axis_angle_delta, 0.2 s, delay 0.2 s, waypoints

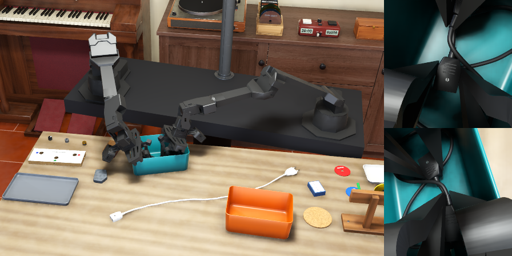R 467 -132 37, -28 47 -84, 91 41 -8, 6. L 429 -89 23, 31 -27 -91, -82 -57 -11, 24. Camera 1724 316 1137, -79 -19 -58, -25 97 2

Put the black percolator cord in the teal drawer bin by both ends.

right position: 0.0 0.0 0.0; rotation: -0.76 0.29 0.59 0.2; gripper: 1.7
left position: 0.0 0.0 0.0; rotation: 0.20 -0.87 -0.46 0.2; gripper: 3.9
